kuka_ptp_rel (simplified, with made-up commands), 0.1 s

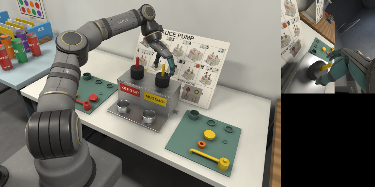R joints -39 69 -83 60 31 93 88, 549 -51 188, 1 -1 -100, -34 -94 1, 69, tips 13 -1 105, 20 80 105, 5 80 106. Torso joints 534. Base. Camera -136 -322 616, 70 38 -60, 49 -87 2

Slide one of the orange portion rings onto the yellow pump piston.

PTP_REL {A1 -1.33, A2 -1.56, A3 -0.40, A4 1.81, A5 -1.00, A6 -1.98, A7 -3.29}
GRIP(68.5)
